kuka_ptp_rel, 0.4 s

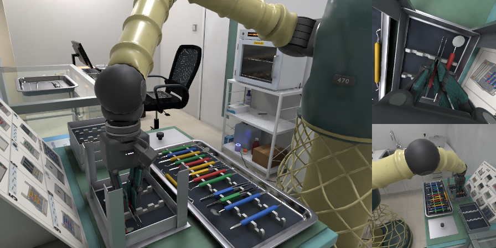R joints 113 23 41 81 -59 -57 -39, 887 -169 42, 0 0 -100, 98 -21 0, 12. Torso joints 659. Camera 1109 224 375, -66 -67 -35, -72 69 3

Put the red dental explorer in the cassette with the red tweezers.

PTP_REL {A1 2.11, A2 0.34, A3 -0.31, A4 1.69, A5 0.25, A6 -0.40, A7 2.65}
GRIP(24.1)
